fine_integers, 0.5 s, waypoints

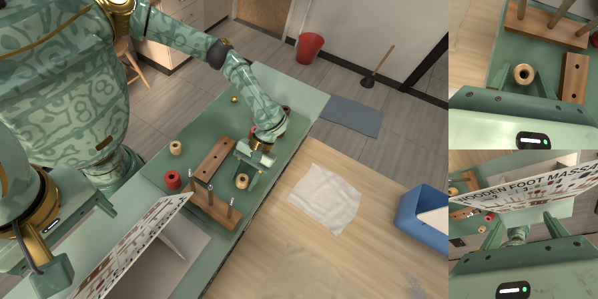R 476 -182 1191, 0 0 -100, 0 -100 0, 80. L 569 158 913, 1 -55 -83, -100 -2 0, 53. Base. Camera 678 -137 1552, -29 47 -84, 82 58 4
47570,-18151,119112,31410,7,-34,8000,56890,15830,91316,19076,-18755,5794,5306,0,0,0

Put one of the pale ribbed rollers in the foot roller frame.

47569,-18165,119104,31414,4,-11,8000,56896,15932,92156,19081,-18756,5794,0,25,-6,3
